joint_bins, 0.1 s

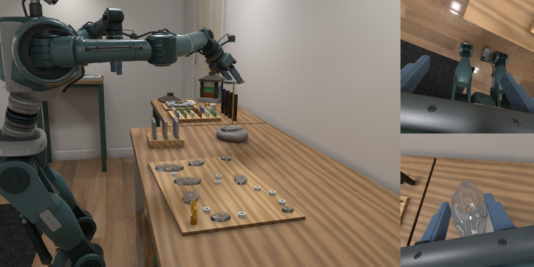R joints 92 23 -85 70 -119 61 43, 703 -98 233, 69 13 -71, 18 -98 1, 53. L joints 101 51 -75 131 -69 103 -97, 309 170 250, 0 0 -100, 0 -100 0, 110. Torso joints 414. Base. Camera 19 -1359 387, 39 89 -25, 92 -39 2

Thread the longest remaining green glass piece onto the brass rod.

125 128 127 128 125 126 130 93 128 128 128 128 128 128 128 255 128 128 128 128
